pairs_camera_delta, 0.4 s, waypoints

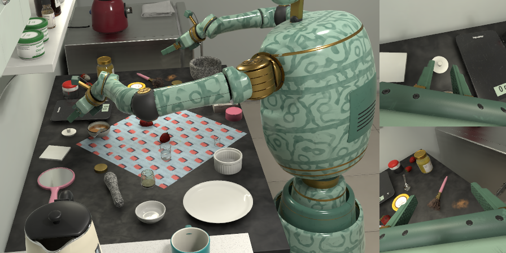R -71 -319 2292, -74 28 62, 45 -47 76, 110. L -399 -37 1990, -63 48 61, 41 -46 79, 34. Base. Camera 1016, -3 -87 -49

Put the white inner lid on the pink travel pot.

R: position x=+0 y=+0 z=+0 | L: position x=-4 y=+6 z=+5 rotation rx=+0.0 ry=+0.1 rz=+0.0 | base forward=+0 left=+0 turn_left=+0.0
